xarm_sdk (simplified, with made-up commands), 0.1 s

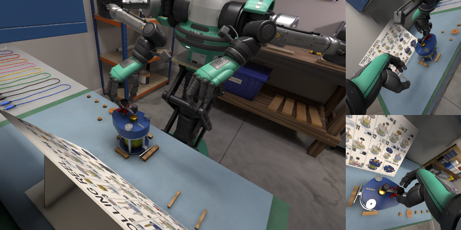R 518 -19 196, 3 -2 -100, 93 -38 3, 29, tips 15 25 124, 24 68 125, 7 69 125, -10 40 65, -21 39 58. L 439 211 261, 2 -2 -100, -86 51 -3, 33, tips 15 -23 124, 23 -71 126, 6 -71 125, -10 -40 66, -21 -39 60. Base. Camera 857 358 525, -70 -38 -60, -56 82 12
right.set_servo_cartesian([517.5, -19.1, 196.1, 178.3, 0.3, 67.8])
right.set_gripper_position(256)
right.move_thumb(15.1, 24.6, 124.3)
right.move_index(23.6, 68.4, 125.0)
right.move_middle(6.6, 68.6, 124.9)
right.move_ring(-10.1, 40.1, 64.9)
right.move_little(-21.2, 39.3, 58.0)
left.set_servo_cartesian([438.9, 210.8, 261.2, -178.5, -0.2, -120.6])
left.set_gripper_position(295)
left.move_thumb(14.7, -22.7, 124.2)
left.move_index(23.3, -71.2, 125.7)
left.move_middle(6.2, -70.8, 125.5)
left.move_ring(-9.7, -40.3, 65.8)
left.move_little(-21.4, -39.0, 59.6)
base.move(0.0, 0.0, 0.0)

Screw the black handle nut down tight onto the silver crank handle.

right.set_servo_cartesian([516.1, -20.3, 200.4, 178.3, 0.3, 96.4])
right.set_gripper_position(254)
right.move_thumb(14.9, 25.2, 124.3)
right.move_index(23.6, 67.9, 125.0)
right.move_ring(-10.1, 40.1, 66.3)
right.move_little(-21.0, 39.1, 59.6)
left.set_servo_cartesian([438.7, 209.8, 261.8, -178.5, -0.1, -120.6])
left.set_gripper_position(297)
left.move_thumb(14.9, -22.6, 124.2)
left.move_index(23.4, -71.9, 125.8)
left.move_ring(-9.7, -40.4, 65.8)
left.move_little(-20.8, -39.1, 59.2)
base.move(0.0, -0.1, 0.0)
